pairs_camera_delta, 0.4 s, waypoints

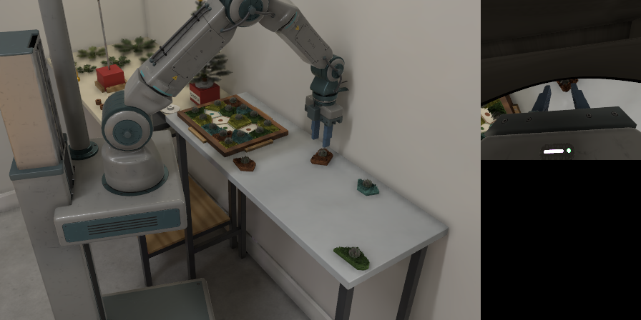R 231 -61 1488, 0 83 55, 51 47 -72, 40. Camera 1621, -1 -83 -55

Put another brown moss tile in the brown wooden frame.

position x=+7 y=+10 z=-1 rotation rx=+0.0 ry=+0.0 rz=-0.1
